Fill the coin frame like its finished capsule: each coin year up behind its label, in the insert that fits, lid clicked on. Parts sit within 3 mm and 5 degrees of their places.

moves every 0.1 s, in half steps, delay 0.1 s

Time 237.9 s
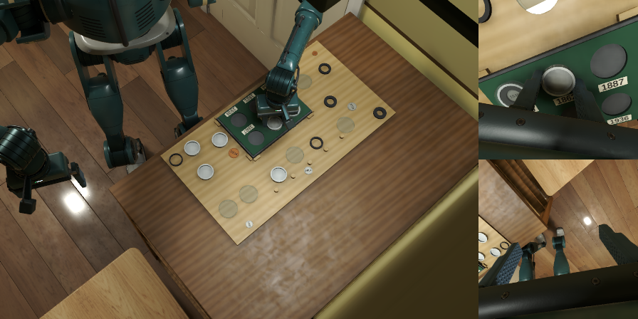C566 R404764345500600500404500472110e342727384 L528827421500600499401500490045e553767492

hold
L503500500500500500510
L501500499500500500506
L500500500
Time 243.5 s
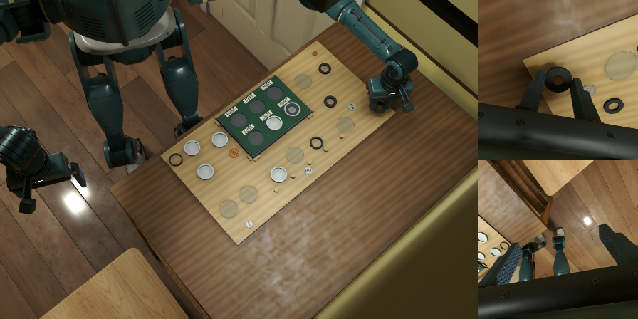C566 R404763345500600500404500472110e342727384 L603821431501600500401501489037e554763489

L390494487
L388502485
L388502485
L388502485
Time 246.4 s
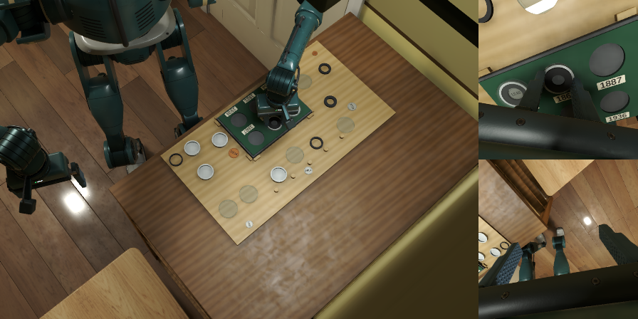C566 R404763345500600500404500472110e342727384 L528826420499600500401499490037e553768492

hold
L501500501500500500510
L500500500500500500506
hold
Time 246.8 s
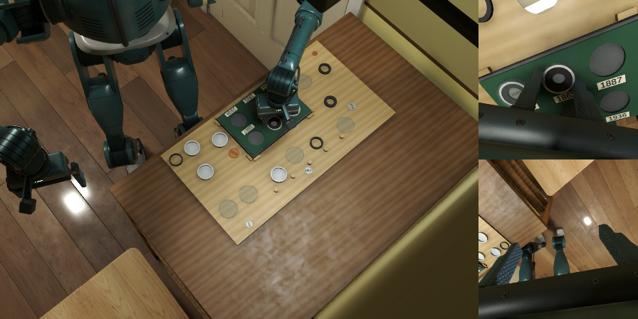C566 R404763345500600500404500472110e342727384 L528826421499600500401499490047e553768492

hold
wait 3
L500490500
L503480503
L511470520
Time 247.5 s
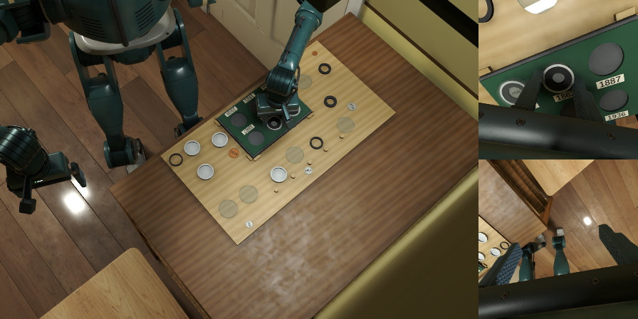C566 R404763345500600500404500472110e342727384 L528824421499600500401499490043e553768492

L523470542500500500484
L537480568
L546492585
L550496594
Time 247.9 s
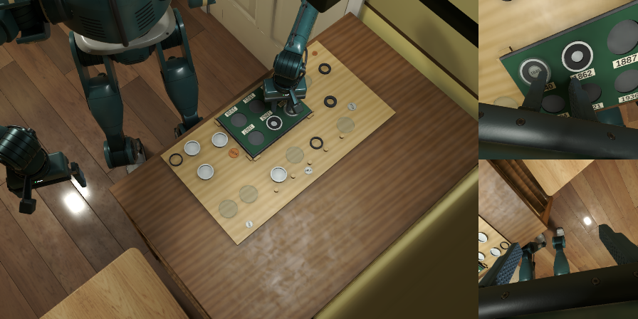C566 R404763345500600500404500472110e342727384 L534820431500600500401500490028e555754500

L553498597e468340547
L553498597499500499500
L554498599
L554498599
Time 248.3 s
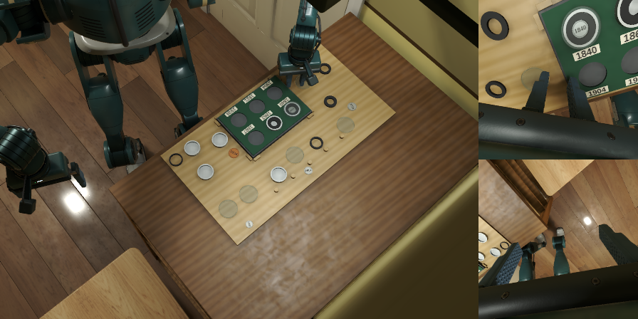C566 R404763345500600500404500472110e342727384 L545820452500600499401500489027e549721511

L554500599
L554502599
L550506594
L543512582
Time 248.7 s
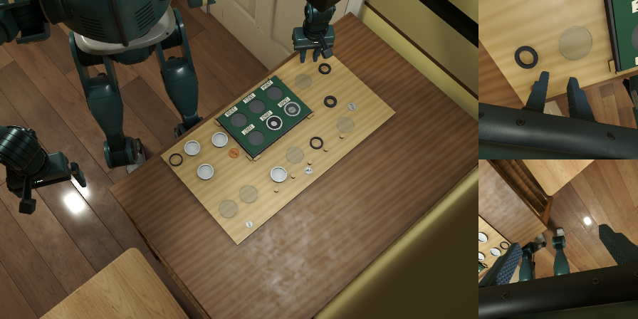C566 R404763345500600500404500472110e342727384 L556820473500600499401500489027e540707517

L534520565503500500500
L523522539
L509520517
L503512506
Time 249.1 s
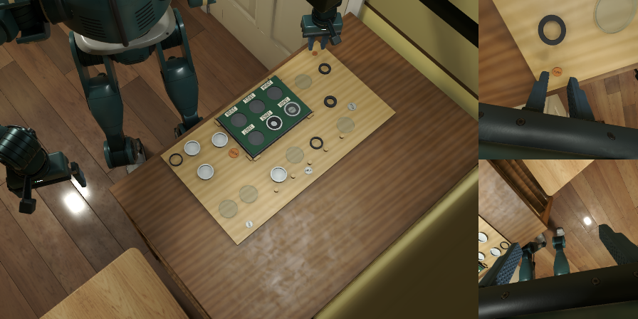C566 R404763345500600500404500472110e342727384 L562824484500600500401500489027e538707521

hold
hold
hold
hold
L499516499
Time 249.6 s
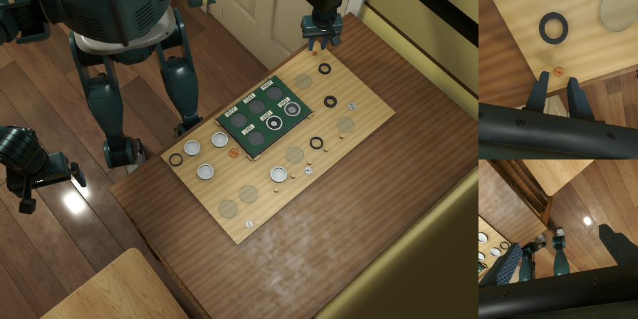C566 R404763345500600500404500472110e342727384 L562825485500600500401500489027e538708520

L499532499
L500536500
L499528501
L499516501
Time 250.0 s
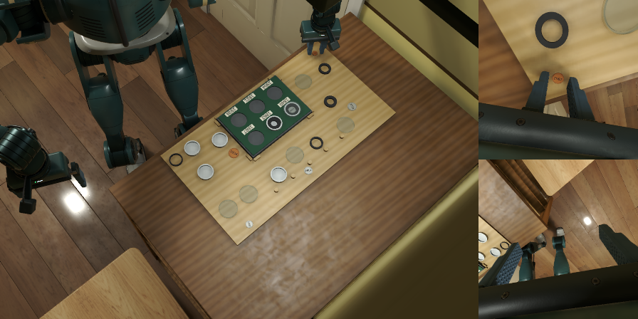C566 R404763345500600500404500472110e342727384 L562831484500600500401500489027e541711519

hold
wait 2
L501500499500500500486
hold
L500500500
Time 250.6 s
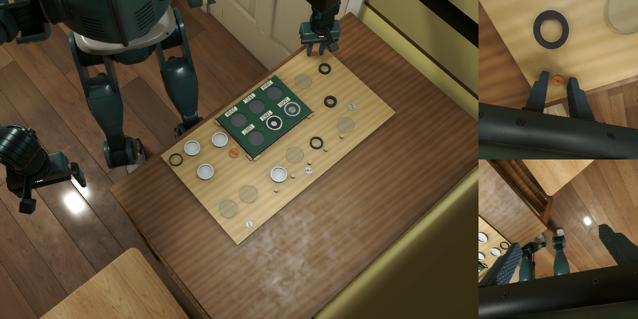C566 R404763345500600500404500472110e342727384 L562832484500600500401500489027e542712518

hold
hold
hold
hold
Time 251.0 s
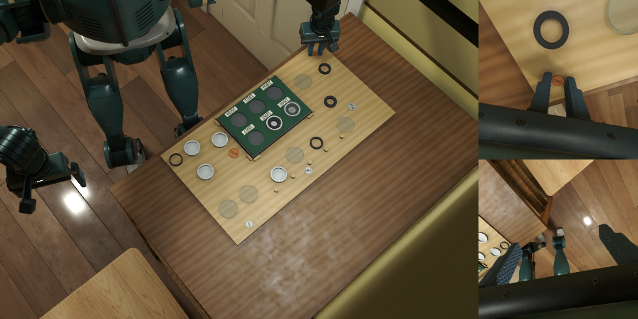C566 R404763345500600500404500472110e342727384 L562832484500600500401500489016e542712518

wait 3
L500490500
L499476499500502500500
L496454490500514500500
L490442479500530500500
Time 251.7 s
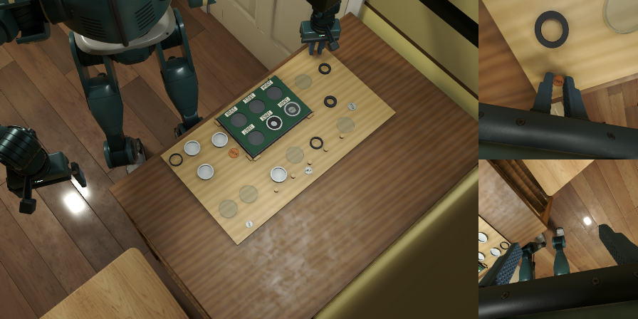C566 R404763345500600500404500472110e342727384 L562830484500600500401500490016e541711519

L478452459500548500500
L467470442500562500500
L464486434500568500500
L463496430500570500500
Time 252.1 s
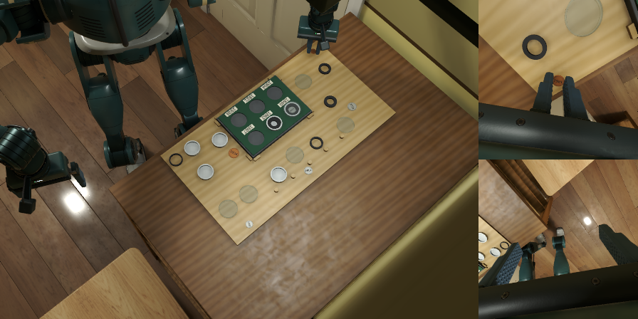C566 R404763345500600500404500472110e342727384 L558820477500600500402500521016e538707520

L461500428500570500500
L461500428500568500500
L461500428500570500500
L461502428500570500500
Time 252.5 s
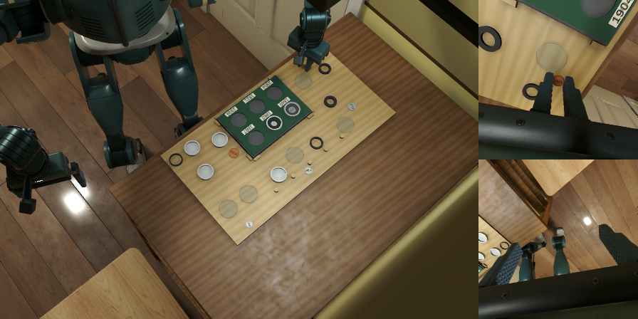C566 R404763345500600500404500472110e342727384 L550819462500600500425500566016e543713517

L461502428500568500500
L461500428500568500500
L463500430500568500500
L463500430500568500500
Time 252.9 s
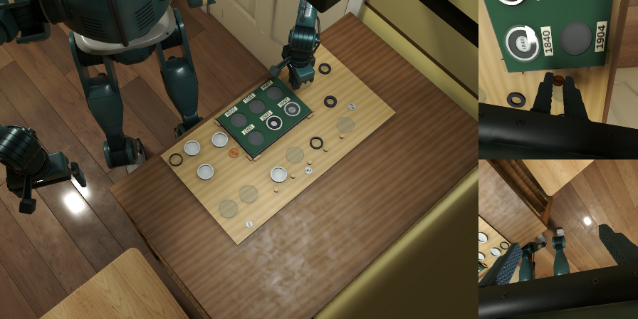C566 R404763345500600500404500472110e342727384 L542819447500600500467500595016e550726511

L463502430500568500500
L463502430500568500500
L466504435500570500500
L470506445500570500500
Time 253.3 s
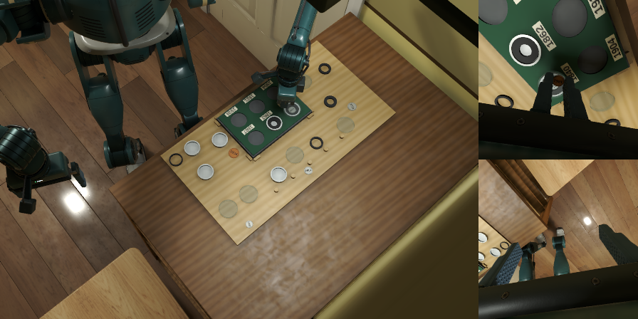C566 R404763345500600500404500472110e342727384 L534820432500600500518500598016e555749502

L476510456500570500500e494560455
L481514468499566499500
L489514480499554499500
L494512489500540500500
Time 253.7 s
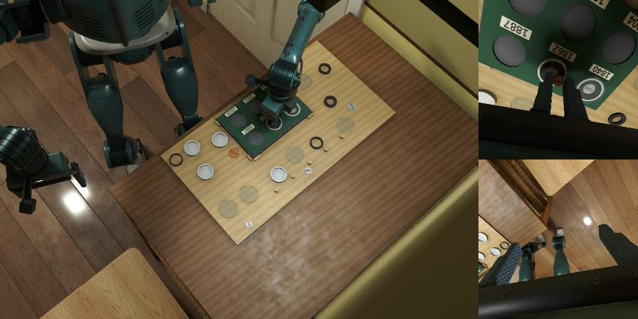C566 R404763345500600500404500472110e342727384 L529821422500600500563500578016e554763493

L499506496500520500500
hold
hold
L500500500500500500500
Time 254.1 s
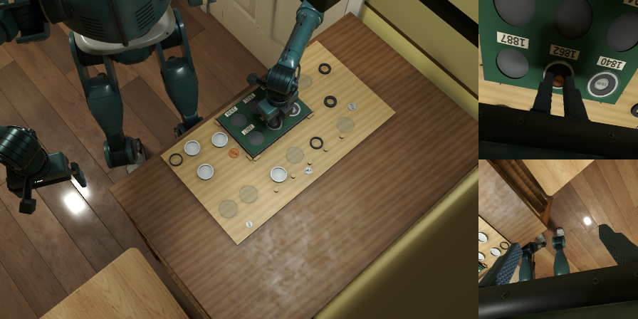C566 R404763345500600500404500472110e342727384 L528823420500600500576500565016e554765491

L500500500
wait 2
L499508501500498500500
L499514501
L500514500500498500500
L501510499
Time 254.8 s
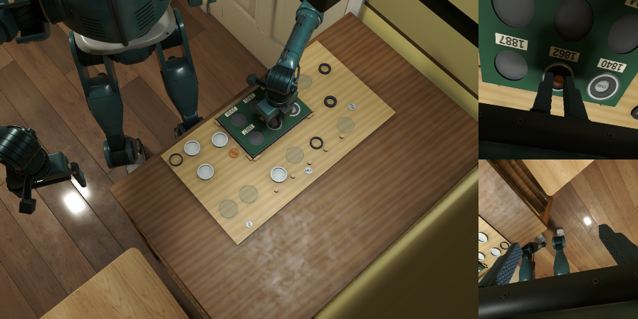C566 R404763345500600500404500472110e342727384 L528824421500600500576500565016e554765491

L500506500
hold
hold
hold
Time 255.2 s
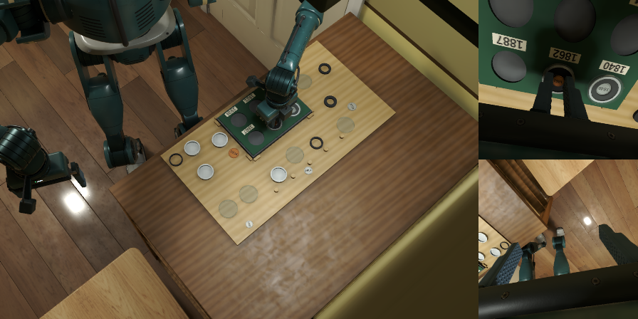C566 R404763345500600500404500472110e342727384 L528826421500600500575500566016e553766491

L500500500500500500506
hold
hold
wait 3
L500488500
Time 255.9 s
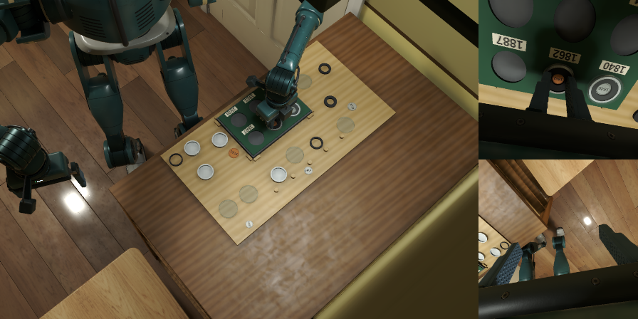C566 R404763345500600500404500472110e342727384 L528826421500600500575500566022e553766491

L501478496
L514470477
L527472456500500500540
L541482430
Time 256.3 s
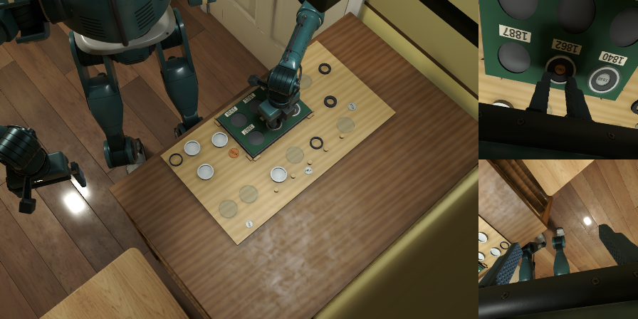C566 R404763345500600500404500472110e342727384 L530821417500600499575500566022e554766490

L550494415
L550508418
L541518433
L525524460
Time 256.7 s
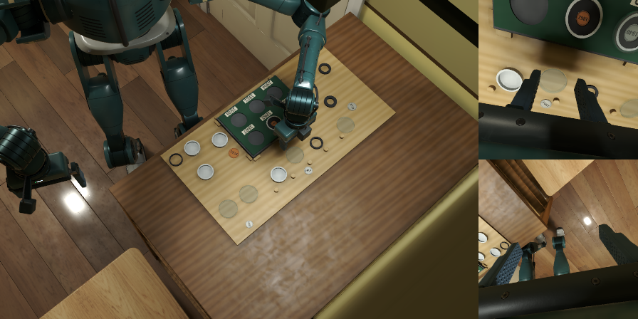C566 R404763345500600500404500472110e342727384 L540821401499600500575500566054e551772477

L513524482
L506514494
hold
L500500500500500500500
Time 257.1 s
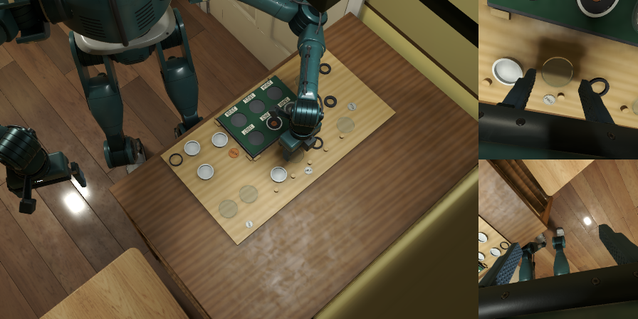C566 R404763345500600500404500472110e342727384 L543824397500600500575500566062e549775472

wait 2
L500516497
L500530497
L500534500
L501526501
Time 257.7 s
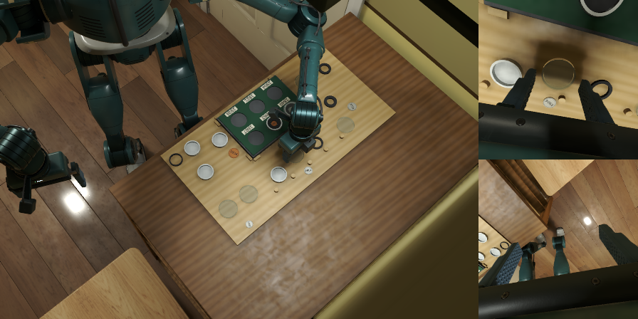C566 R404763345500600500404500472110e342727384 L542827397500600500575500566062e548776472

L500516500
hold
L500502500
L500500500500500500476
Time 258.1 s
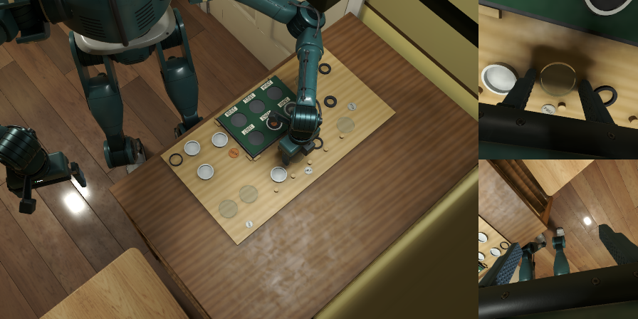C566 R404763345500600500404500472110e342727384 L543831397500600500575500566062e548777472

hold
hold
hold
hold
